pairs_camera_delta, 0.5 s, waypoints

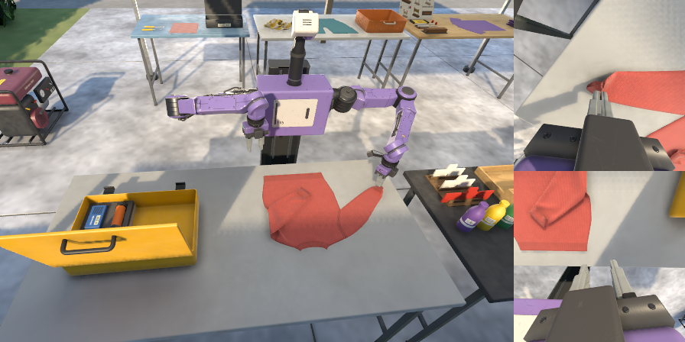R -8 -101 1188, -2 71 70, -95 20 -24, 40. L 573 55 1324, -3 72 70, -76 44 -48, 1. Base. Camera 999, 3 -71 -70

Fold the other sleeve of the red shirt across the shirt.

R: position x=+0 y=+0 z=+0 | L: position x=-20 y=-33 z=-34 rotation rx=+0.3 ry=+4.3 rz=+4.1 grip=+3 | base forward=+0 left=+0 turn_left=+0.0
